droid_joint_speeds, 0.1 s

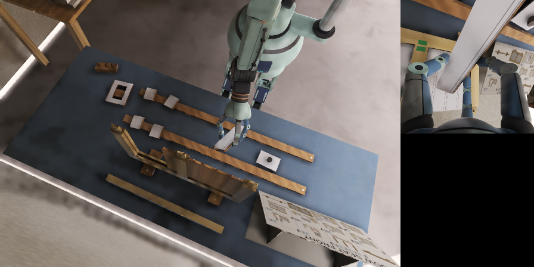R joints 3 35 139 -21 -42 -63, 460 36 178, 65 20 -73, 4 95 30, 55, tips 0 -46 149, 27 15 146, -26 15 147. Torso joints 301. Base. Camera 822 27 1026, -36 -12 -92, -38 92 3

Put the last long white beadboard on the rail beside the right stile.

[0.71, 0.18, -0.01, -0.27, -0.96, -0.62, 0.72, 0.000, 0.000, 0.000, 0.000, 0.000, 0.000, 0.000, 0.000, 0.000, 0.000, 0.000, 0.000, 0.00]
